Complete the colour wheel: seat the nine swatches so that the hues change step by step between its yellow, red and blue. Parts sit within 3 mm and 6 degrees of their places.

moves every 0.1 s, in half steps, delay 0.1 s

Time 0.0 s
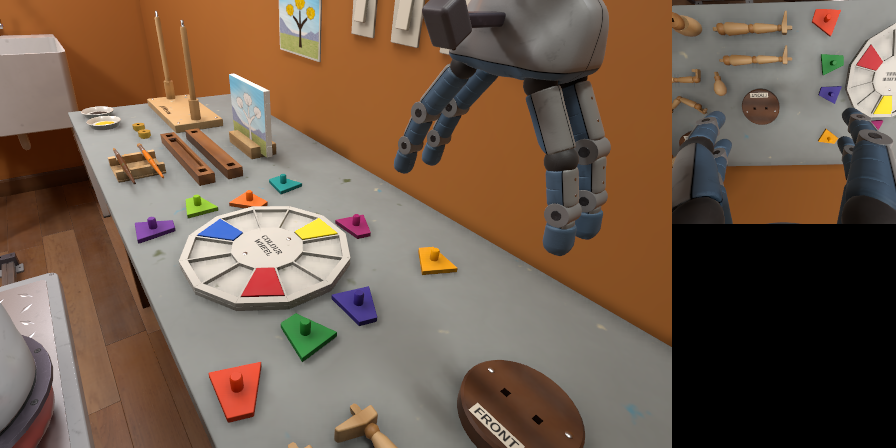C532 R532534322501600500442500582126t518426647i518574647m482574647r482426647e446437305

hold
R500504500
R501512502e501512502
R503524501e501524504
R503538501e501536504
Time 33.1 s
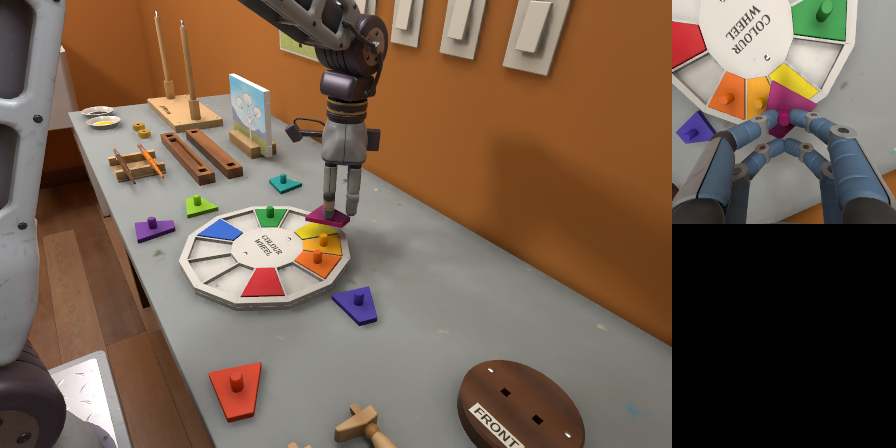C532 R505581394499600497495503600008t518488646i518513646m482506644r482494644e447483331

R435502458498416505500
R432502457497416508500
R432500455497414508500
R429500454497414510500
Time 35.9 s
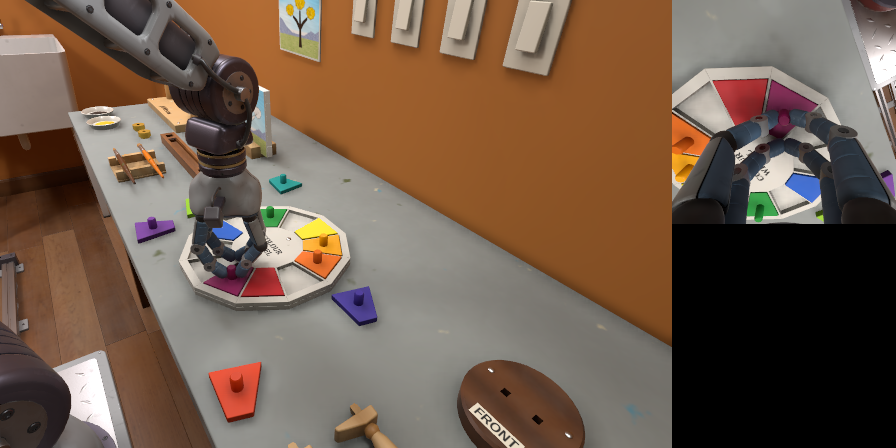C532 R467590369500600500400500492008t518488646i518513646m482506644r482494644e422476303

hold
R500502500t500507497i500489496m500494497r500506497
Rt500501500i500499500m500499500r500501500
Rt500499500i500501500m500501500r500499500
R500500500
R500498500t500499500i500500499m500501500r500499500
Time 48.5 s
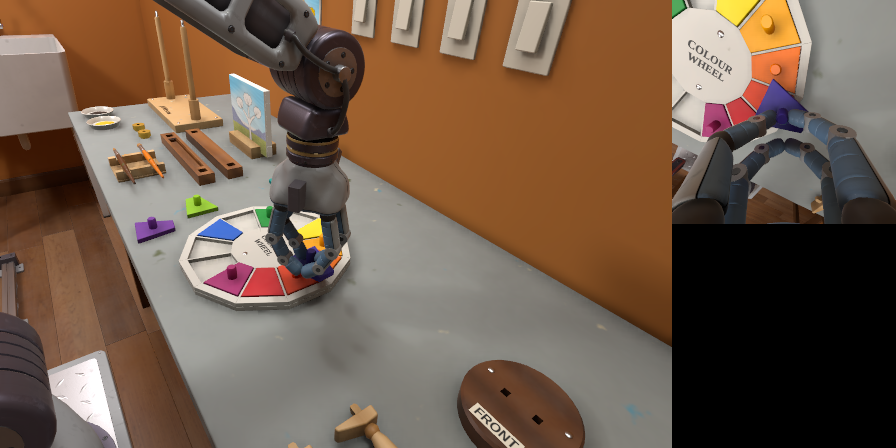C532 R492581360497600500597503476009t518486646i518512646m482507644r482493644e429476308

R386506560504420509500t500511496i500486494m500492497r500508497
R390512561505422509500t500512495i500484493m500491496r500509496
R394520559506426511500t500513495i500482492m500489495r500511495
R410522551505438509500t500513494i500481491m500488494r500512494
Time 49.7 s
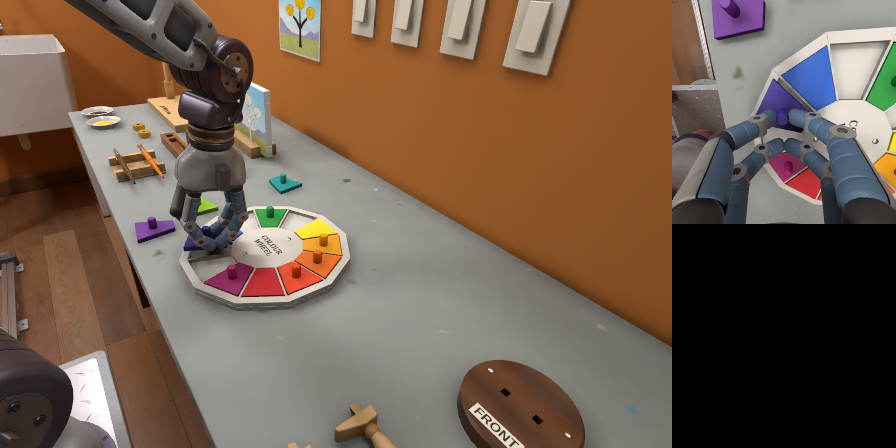C532 R456586379488599499582510557010t518486646i518512647m482507644r482493644e425476308

R503514503
R503512503
R503508501502502499500
R504506500501502497500
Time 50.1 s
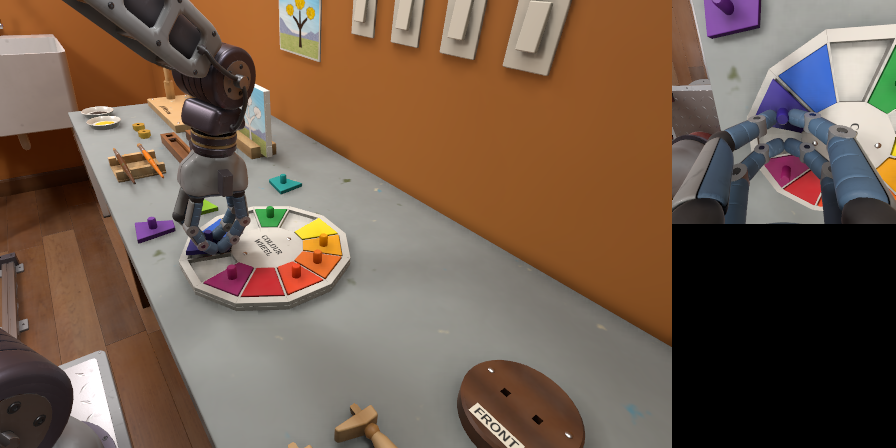C532 R457589380488599499582510557010t518486646i518512647m482507644r482493644e426476310

R502504499502500493500
R497506499501500487500
R496504500501500485500
R496504500501500487500
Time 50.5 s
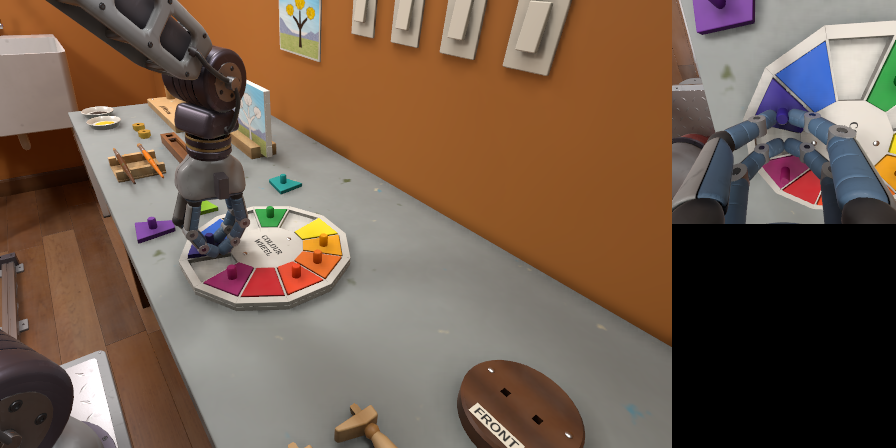C532 R457590380495600500583504556010t518486646i518512646m482507644r482493644e425476309

R496502500501500491500
hold
hold
hold
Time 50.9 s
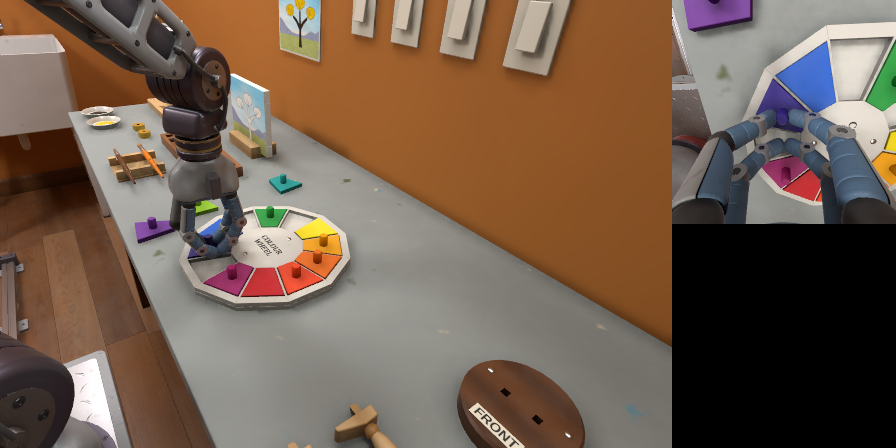C532 R456590380500600501583500556010t518486646i518512646m482507644r482493644e424476307

R500502500t500503499i500496499m500499500r500501500
Rt500501500i500499500m500499500r500501500
Rt500499500i500501500m500501500r500499500
hold
R500498500t500499500i500501500m500502500r500499500
R500492500t500499500r500498500
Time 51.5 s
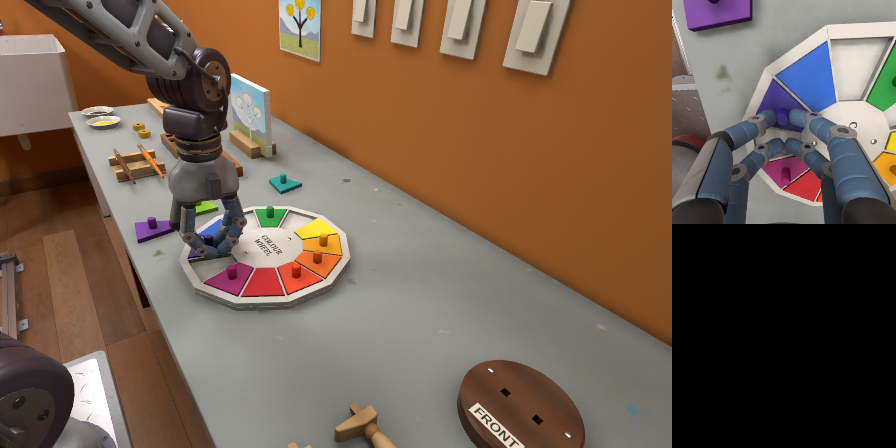C532 R456590380500600501583500556013t518485647i518513647m482508645r482492645e424476307

R500480504t500495499i500505499m500506500r500494500
R494470513500502500500t500494500i500507500m500510501r500490501
R483470539500508500500m500510502r500490502
R470476567500514500500t500499500i500504500
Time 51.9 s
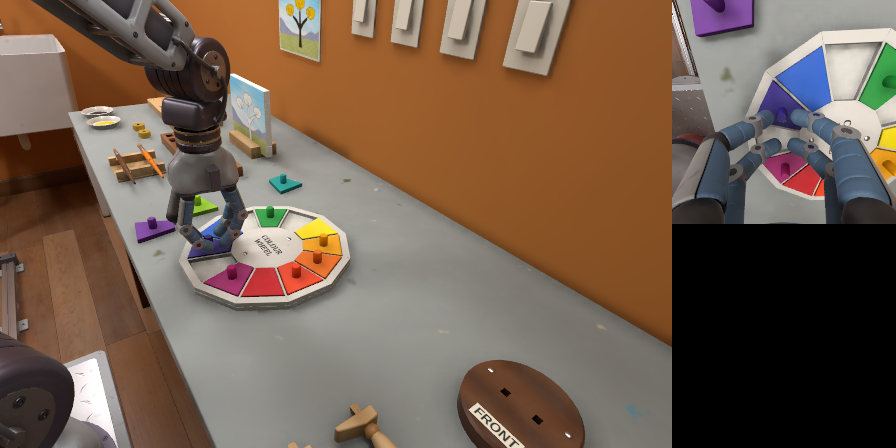C532 R456587381500600501583500556021t518480646i518517646m482513645r482487645e423476306

R458490591500518500500m500504501r500496501
R452498606500520500500
R449508609500522500500r500498500
R453514601500520500500m500501500
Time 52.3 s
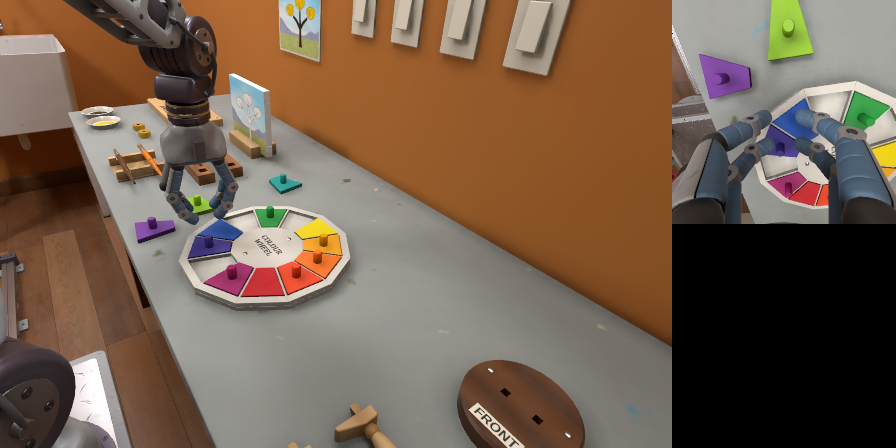C532 R448584398500600500589500546025t518479646i518521647m482520646r482480646e426477317

R463516578502516499500
R477512553503512501500
R488506526
hold
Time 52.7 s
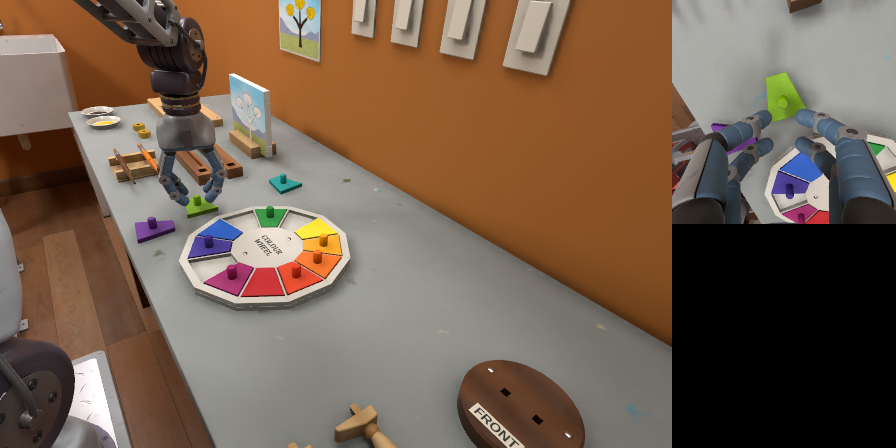C532 R440586415501600500594499534026t518479646i518521647m482521646r482479646e427480332

hold
hold
R500514500
R498528501
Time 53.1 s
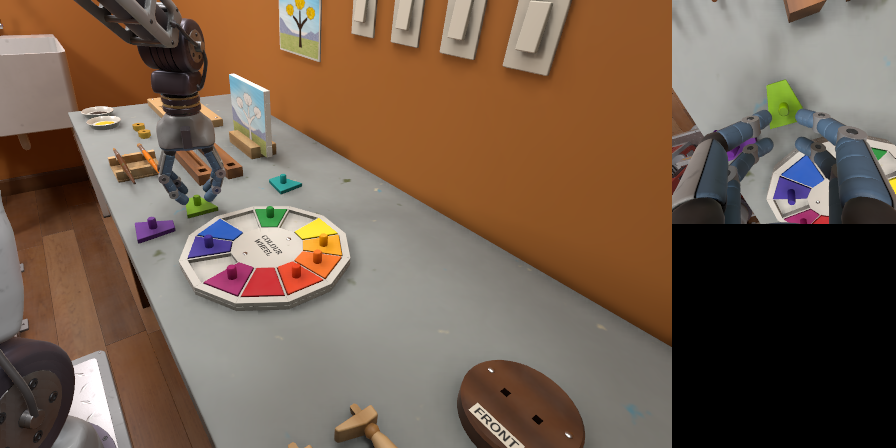C532 R439587416500600501594500534026t518479646i518521647m482521646r482479646e427480333

R498530501
R500520500
R500510500
hold
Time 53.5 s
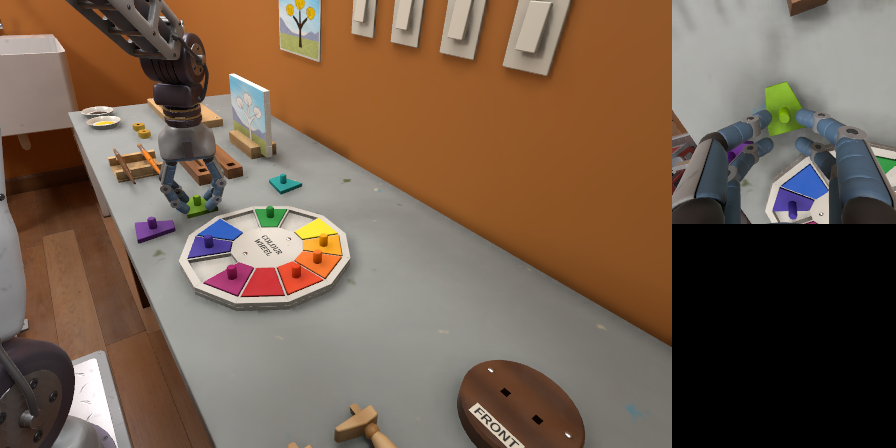C532 R439592416500600501594500534026t518479646i518521647m482521646r482479646e427481335

R500500500
hold
Rt500501500i500498500m500499500r500501500
Rt500504500i500495500m500495500r500505500
Rt500508500i500492500m500492500r500508500
Rt500504500i500495500m500495500r500505500
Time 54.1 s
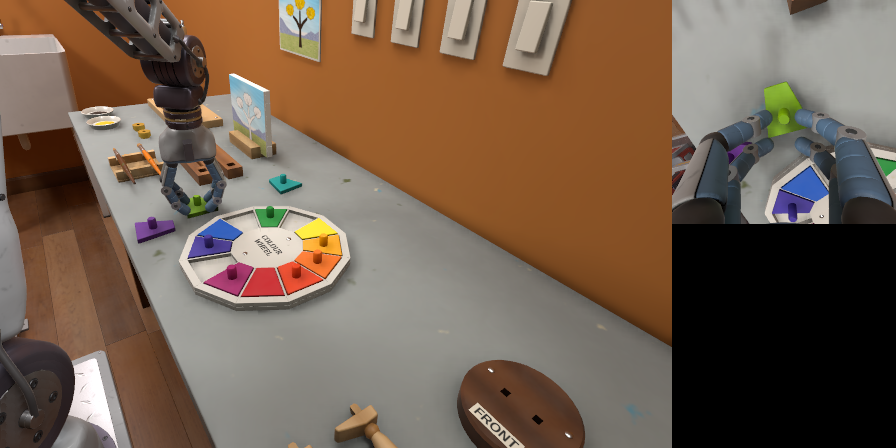C532 R439592416500600501594500534022t518481646i518519647m482520647r482480646e427481336

Rt500504500i500495500m500495500r500505500
Rt500500501i500499500m500499500r500501500
Rt500505498i500492497m500492497r500508497
Rt500510495i500485493m500486493r500514493
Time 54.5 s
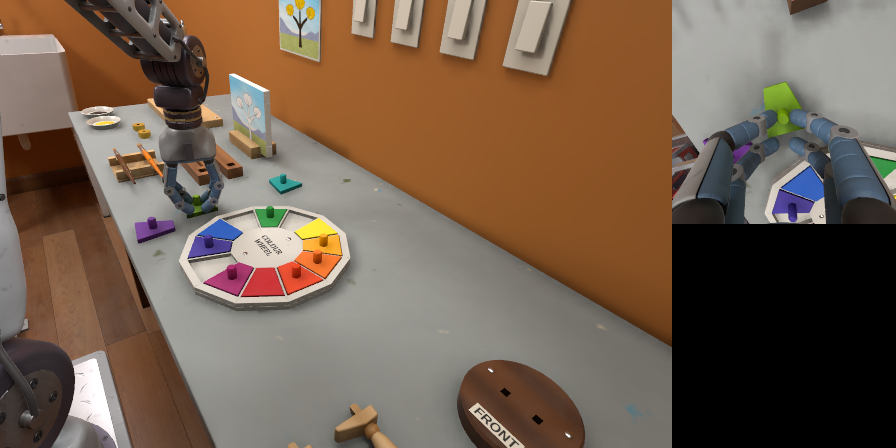C532 R439592416500600501594500534012t518486647i518514647m482513647r482487646e427481336

R500498500t500513494i500481491m500482492r500518492
R500488500m500488494r500512494
R503474501500498500500t500512495i500482492m500489495r500511495
R512458498500488500500
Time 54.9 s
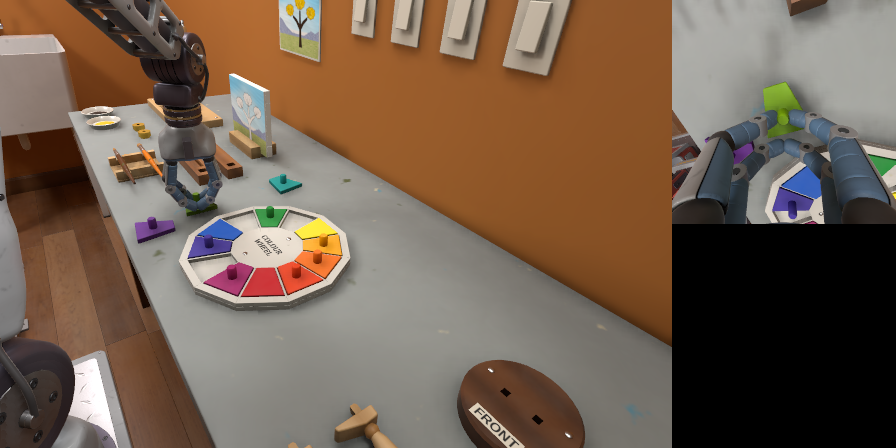C532 R439591416500600501594500534008t518488646i518512646m482506643r482494643e427481335

R524448495500474500500
R542450493501454497500
R561460492503436497500
R571478490503426497500
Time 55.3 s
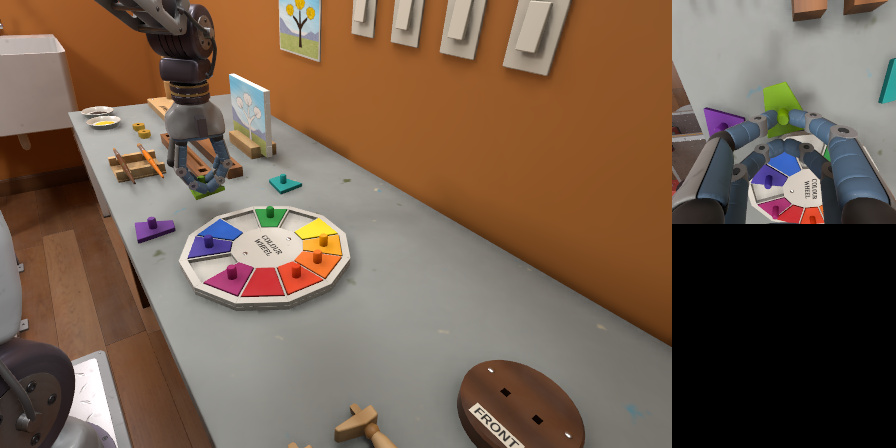C532 R446581415501600502583498556008t518488646i518512646m482506643r482494643e427479330

R574492491503420497500
R572500492502416495500
R572500492502416495500
R570500493502416493500
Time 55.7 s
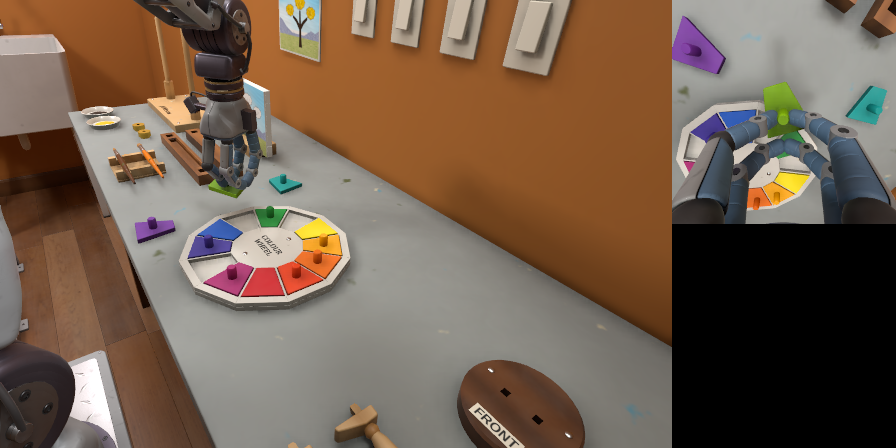C532 R461579413502600505539495592008t518488646i518512646m482506643r482494643e431479328

R568500493503418492500
R566500494503418492500
R564500493501416491500
R562504494500416489500
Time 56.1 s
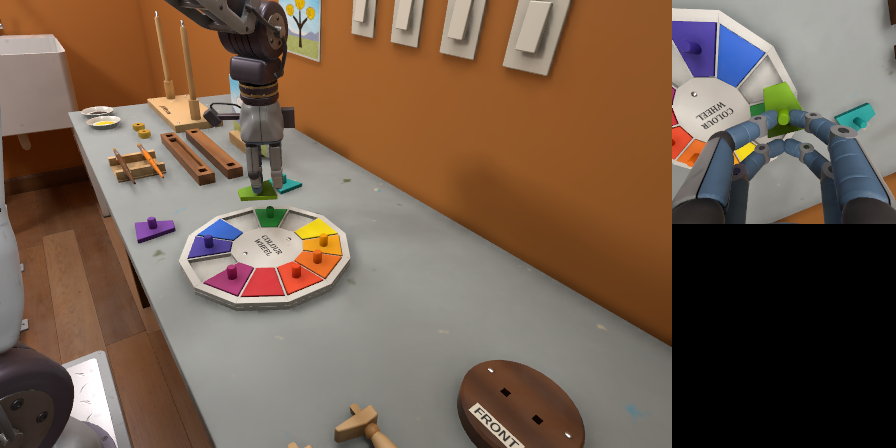C532 R476579412503600508481493598008t518488646i518512646m482506643r482494643e434480329

R559510493501420491500
R551522493501430491500
R540528493501442491500
R524526495500462494500
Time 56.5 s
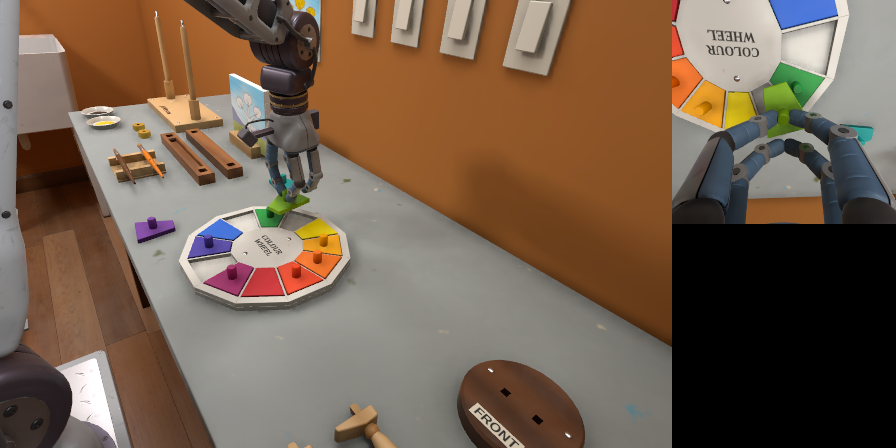C532 R487582411504599511433495574008t518488646i518512646m482506643r482494643e439481330

R512520498501482497500
hold
R502504499
R500500500
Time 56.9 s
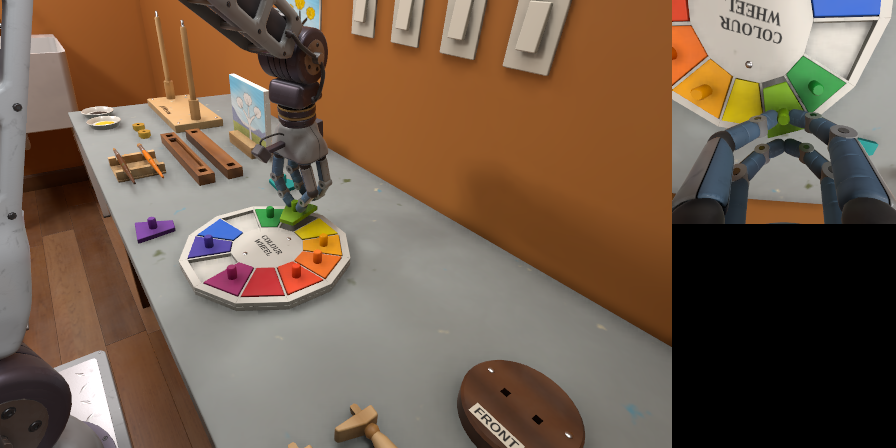C532 R490585410505599512424496565008t518488646i518512646m482506643r482494643e441481332

hold
R500500500
R502508499499500498500
R503514497
R500514496
R500510496
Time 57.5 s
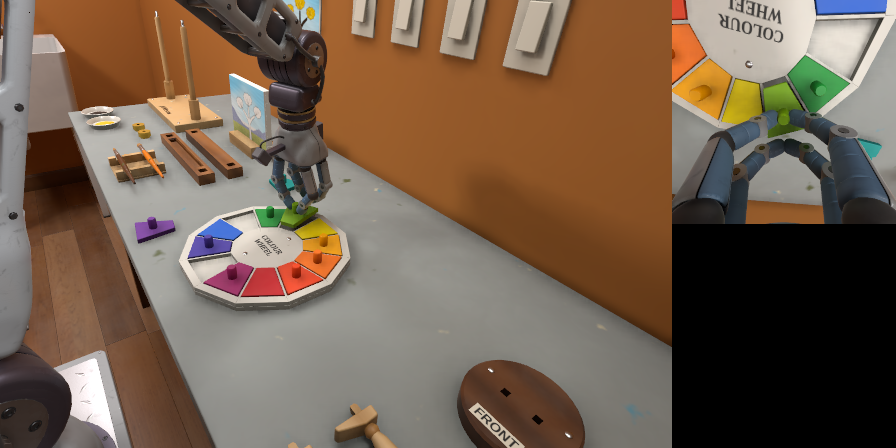C532 R490587410506599511424497565008t518488646i518512646m482506643r482494643e441482332

R499508496498500501500
R499506496494500502500
R500506500491500504500
R501508504488500507500
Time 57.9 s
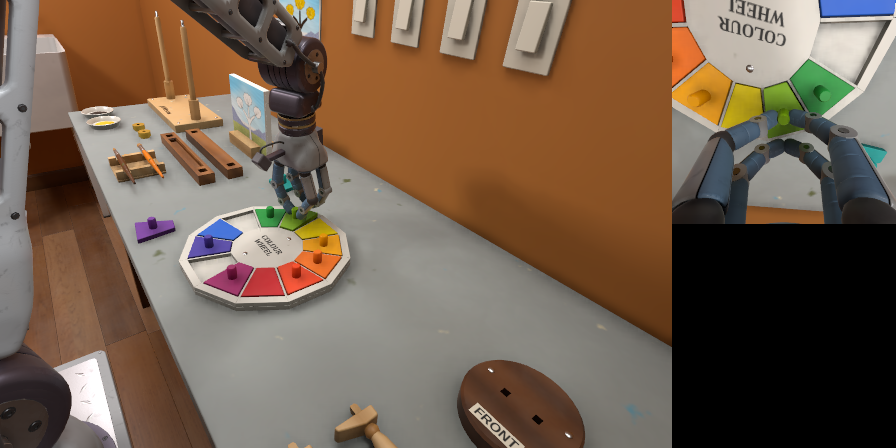C532 R490589409505599510424497565008t518488646i518512646m482506643r482494643e441482333

R502508506488500507500
R501508504489500504500
R501504502493500503500
hold
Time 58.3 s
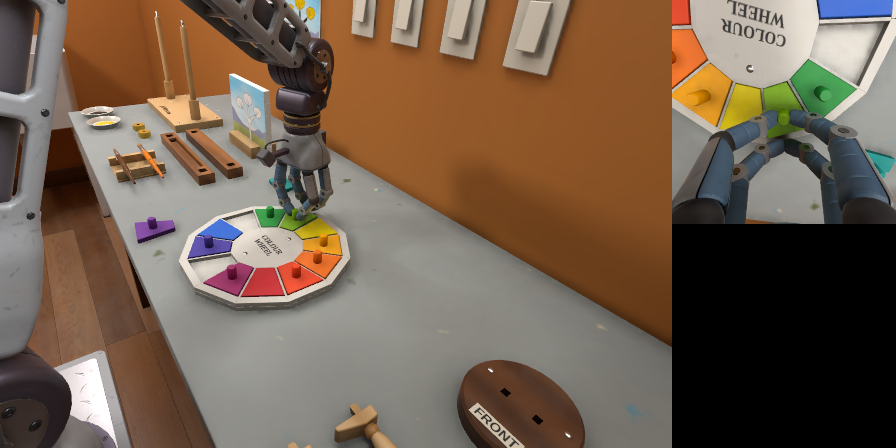C532 R490590410501600502424500565008t518488646i518512646m482506643r482494643e444484338

hold
R500502500t500509496i500486494m500492496r500508496
Rt500503499i500495498m500497499r500503499
Rt500499500i500501500m500501500r500499500
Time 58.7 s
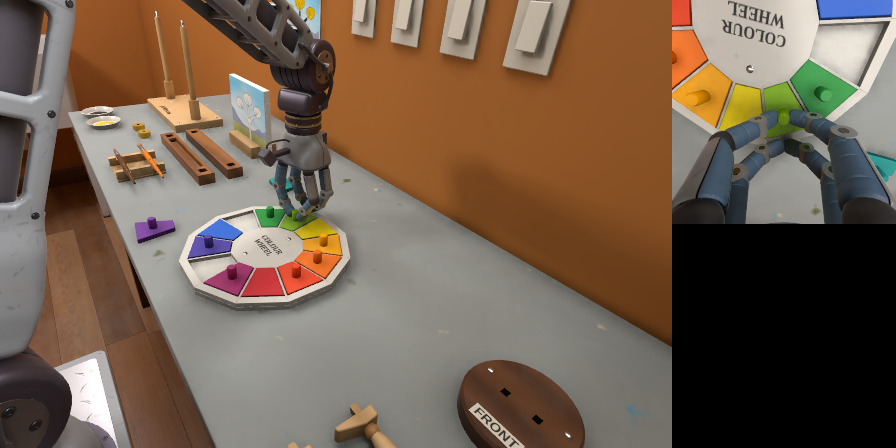C532 R490590410500600500424500565008t518488646i518512646m482506643r482494643e445485339

R500498500
R500496500t500499500m500501500r500499500
R501492502t500499500i500501500
R500478506t500497500i500503500m500503500r500497500
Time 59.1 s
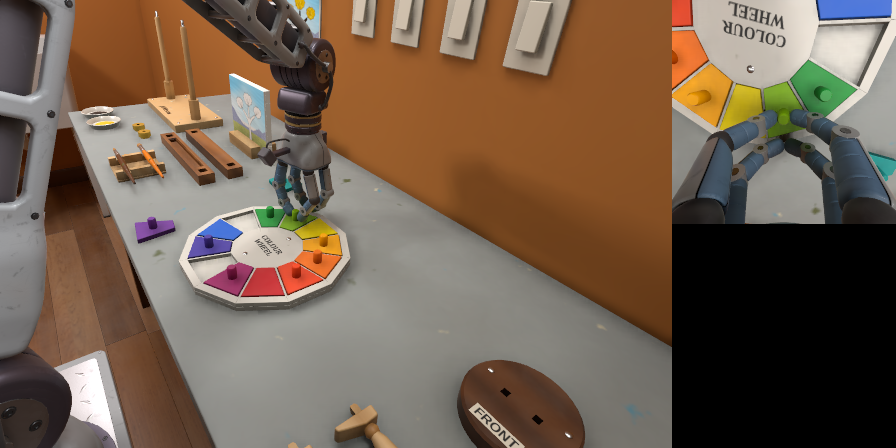C532 R490590410500600500424500565012t518486646i518514646m482508644r482492643e445484339

R497466514500498500500t500494500i500506500m500508501r500492501
R488462543500494500500m500510502r500490502
R480470576500490500500m500509502r500491502
R474486606500486500500i500502501m500506502r500494502
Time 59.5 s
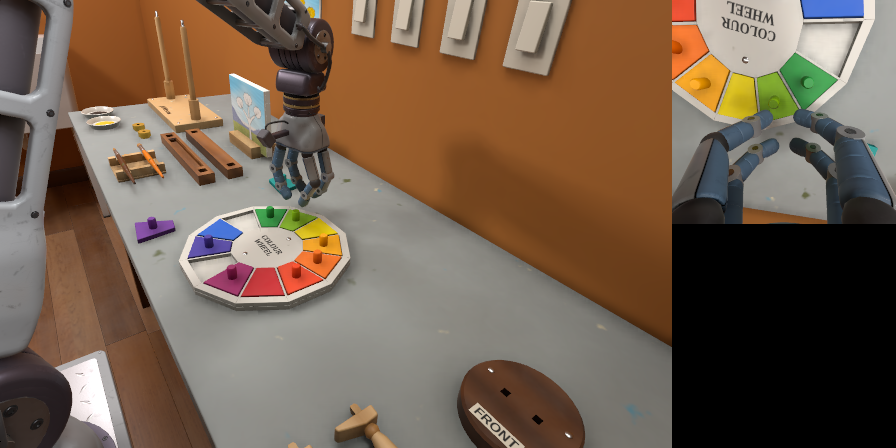C532 R488583416500600500422500563023t518480646i518519646m482515645r482485645e444485339

R470500623500484500500m500504501r500496501
R467514628500484500500
R470520618502486499500
R476522590503488501500
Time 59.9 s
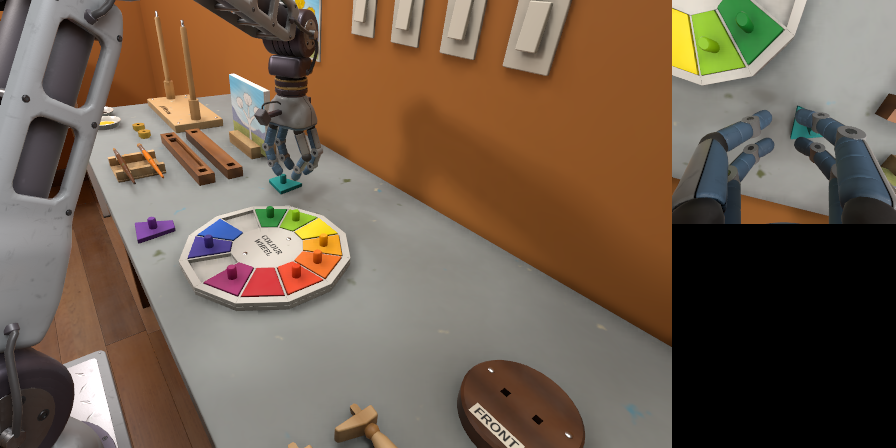C532 R482584441501600499416501554025t518480646i518521647m482520646r482480646e445493356

R484516560503492501500
R492510529
R497504510
hold
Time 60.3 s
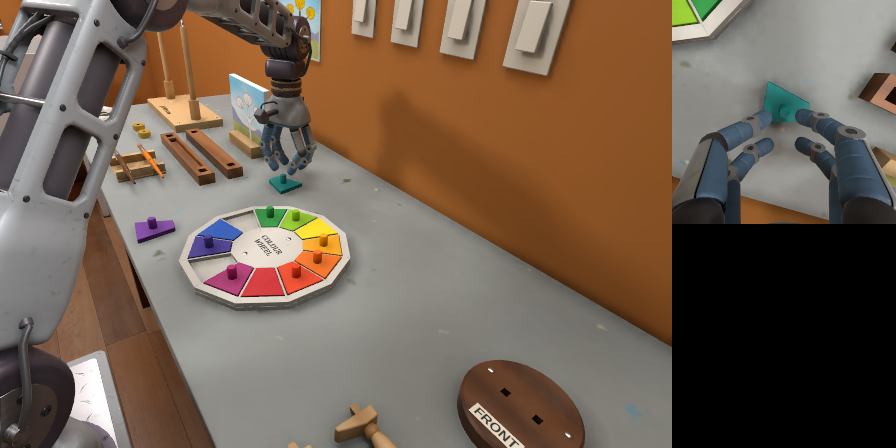C532 R479587452500600500413500550025t518480646i518521647m482520646r482480646e446500366

hold
R500514500
R500528500
R500530500
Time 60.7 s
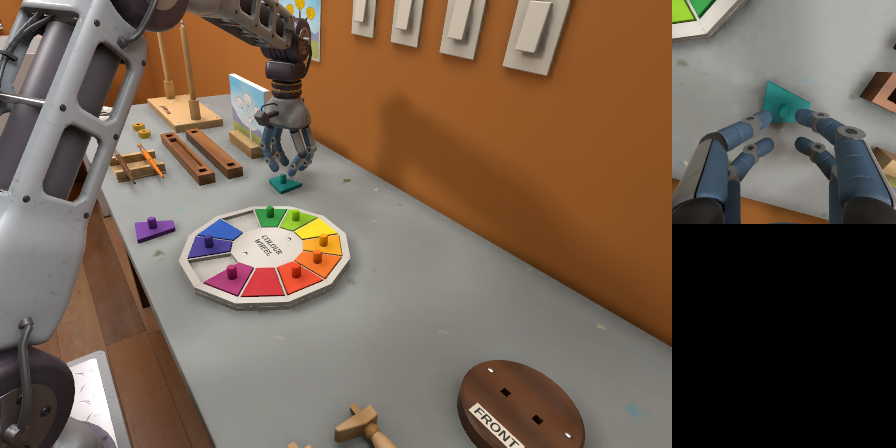C532 R479588452500600501413500550025t518480646i518521647m482520646r482480646e446500366

R500520500
hold
hold
R500500500
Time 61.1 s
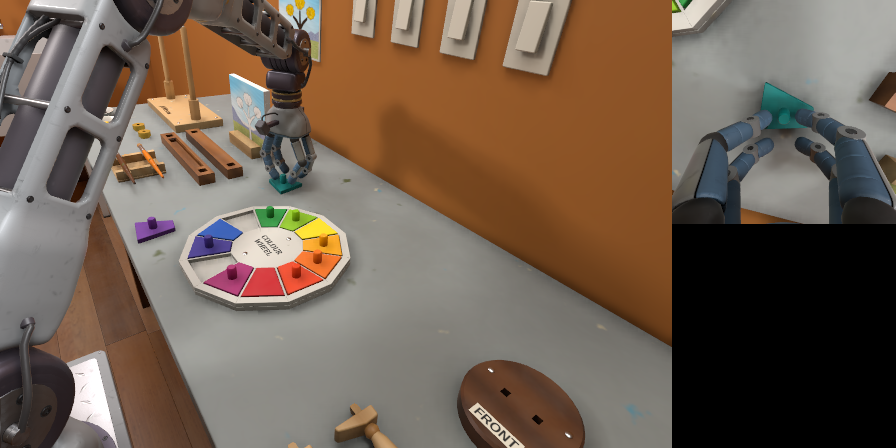C532 R479592452500600501413500550025t518480646i518521647m482520646r482480646e447501367

hold
Ri500497500m500499501r500501501
Rt500504501i500494500m500496501r500504501
Rt500507500m500492500r500508500
Ri500494500m500494500r500506500
Rt500505500i500494500m500494500r500506500
Rt501500500i500498499m500499499r500501499
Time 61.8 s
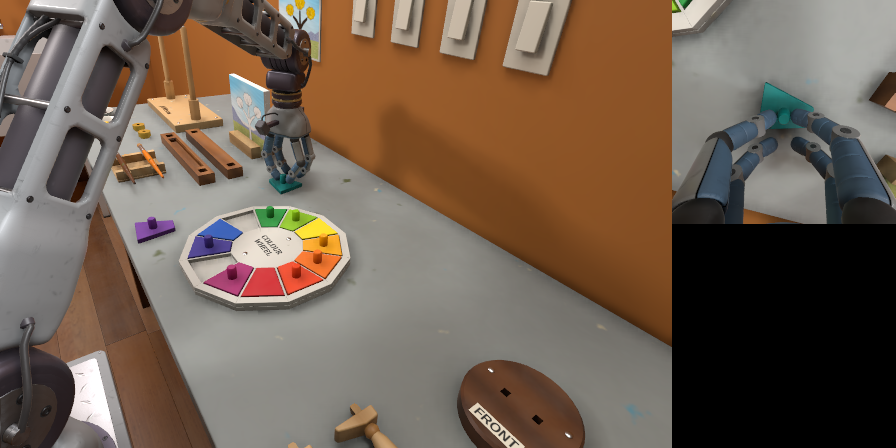C532 R479592452500600501413500550013t518485646i518515647m482514647r482485647e447501367

Rt500505498i500491496m500492497r500508497
Rt500510495i500485492m500486493r500514493
R500498500t500514494i500481491m500482492r500518492
R500488500m500487494r500513494
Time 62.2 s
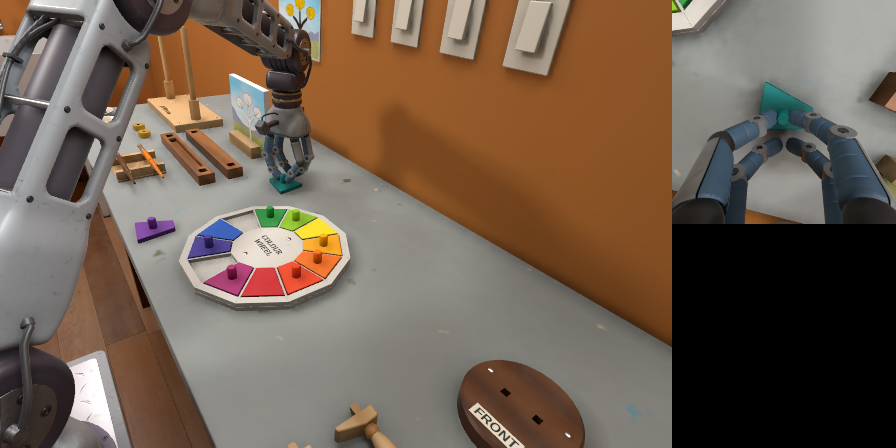C532 R479592452500600501413500550009t519487646i518512646m482507644r482493644e447501367

R502472499
R500454494500512500500
R499440485500528500500
R498438473501548502500
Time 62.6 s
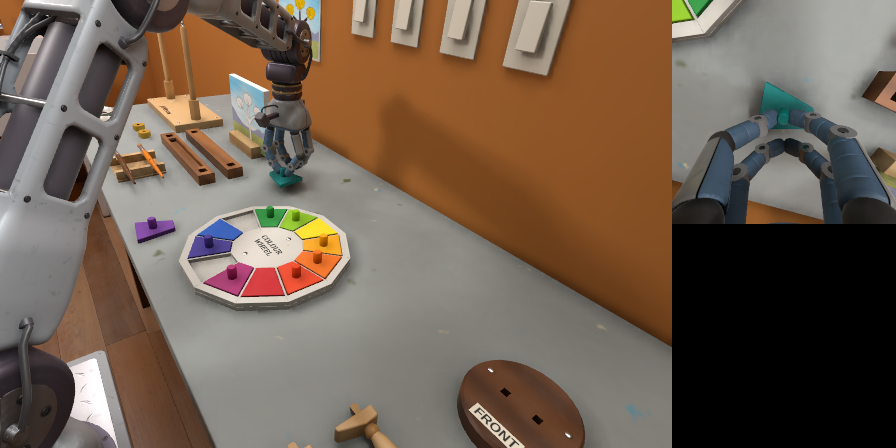C532 R479587451500600501415500552008t519488646i518512646m482506644r482494643e446500366

R498448462501566502500
R497466454501580504500
R495486448501586504500
R493498447501588504500
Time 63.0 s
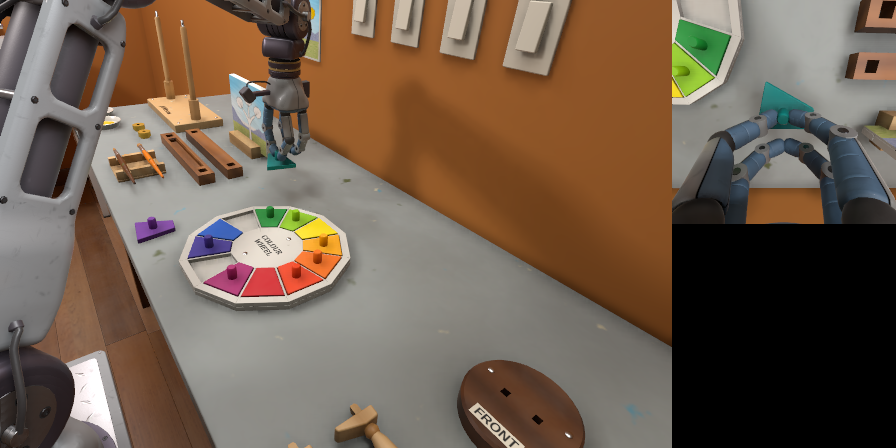C532 R479576444499600502445498584008t519488646i518512646m482506644r482494643e444494358

R490500446500588504500
R488500447500588504500
R486500447500588504500
R485500448500588504500
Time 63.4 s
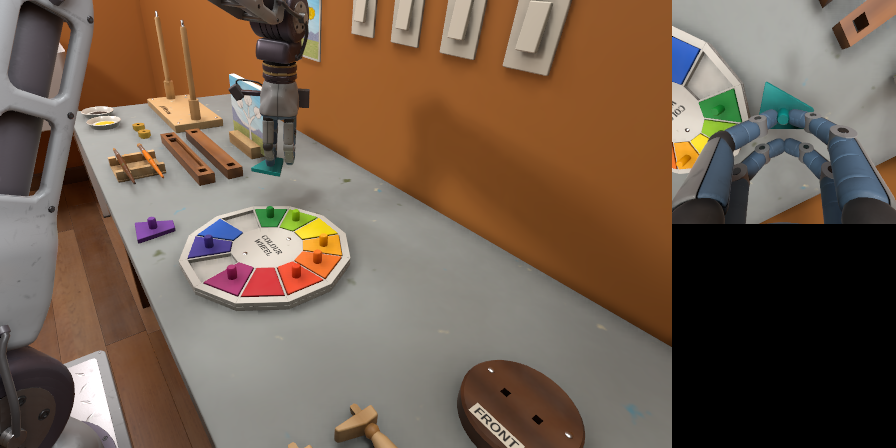C532 R477576433498600504506497600008t519488646i518512646m482506644r482494643e442488348

R482500447500588506500
R480500448500586506500
R479500450498586507500
R478500453497588508500
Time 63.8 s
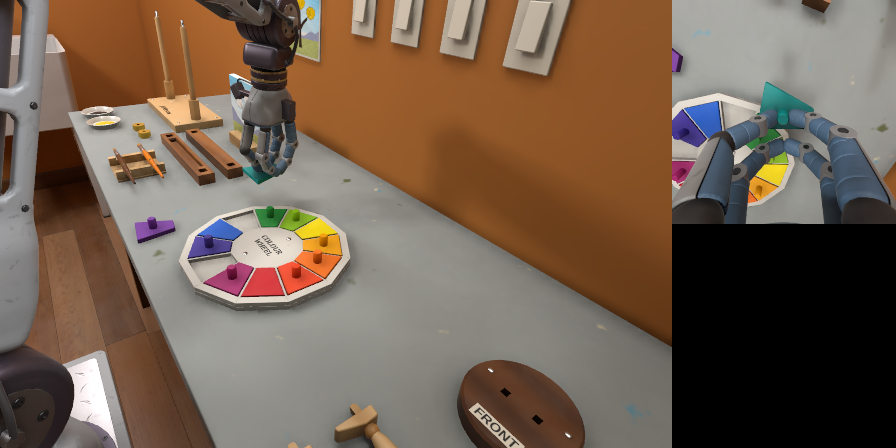C532 R473576422497600506564497577008t519488646i518512646m482506644r482494643e438483337

R476500454498588507500
R475500456498588507500i501483493
R473502457497588508500
R474514461497588510500
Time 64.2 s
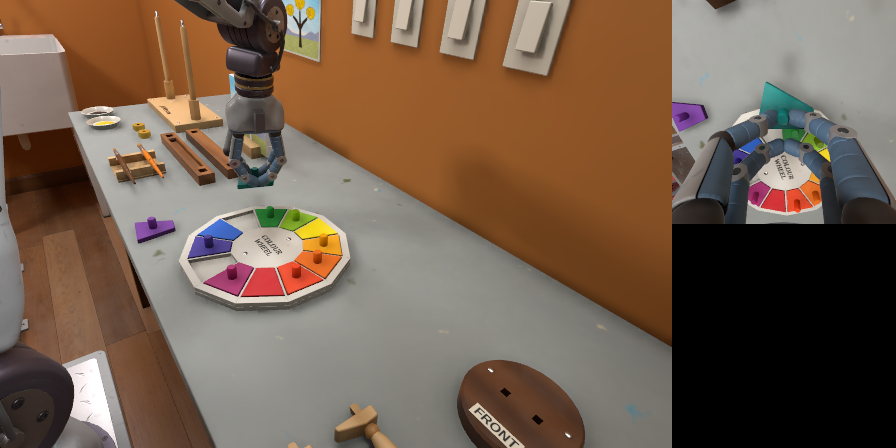C532 R468576412495600508597503524008t519488646i518512646m482506644r482494643e434479328

R475524462497586510500i501482492
R476534466497582510500
R477536468497576508500
R483532477498558507500
